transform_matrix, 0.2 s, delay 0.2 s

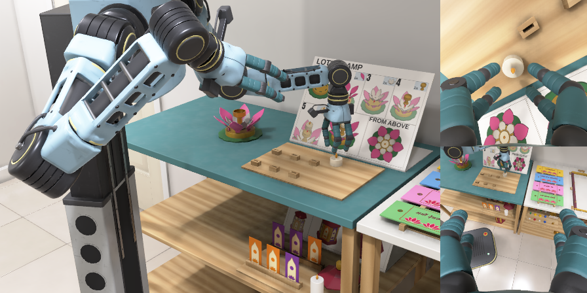R 343 -274 459, 25 78 -57, 96 -27 5, 112, tips 19 -66 131, 19 66 131, -19 66 131, -19 -66 131. L 473 397 74, 0 0 -100, -46 89 0, 33, tips 19 25 131, 19 -25 131, -19 -25 131, -19 25 131. Base. Camera 543 -1198 739, -24 89 -38, 97 24 -6
right matrix: 0.112 0.963 0.245 0.343 0.564 -0.265 0.782 -0.274 0.818 0.051 -0.573 0.459; gripper: 0.112; thumb: 0.019 -0.066 0.131; index: 0.019 0.066 0.131; middle: -0.019 0.066 0.131; ring: -0.019 -0.066 0.131
left matrix: -0.890 -0.456 -0.001 0.473 -0.456 0.890 0.002 0.397 0.000 0.003 -1.000 0.074; gripper: 0.033; thumb: 0.019 0.025 0.131; index: 0.019 -0.025 0.131; middle: -0.019 -0.025 0.131; ring: -0.019 0.025 0.131
base: 0.000 0.000 0.000

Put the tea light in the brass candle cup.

right matrix: 0.113 0.963 0.245 0.344 0.564 -0.265 0.782 -0.274 0.818 0.050 -0.573 0.459
left matrix: -0.890 -0.456 0.000 0.474 -0.456 0.890 0.002 0.397 -0.001 0.002 -1.000 0.049; gripper: 0.034; index: 0.019 -0.026 0.131
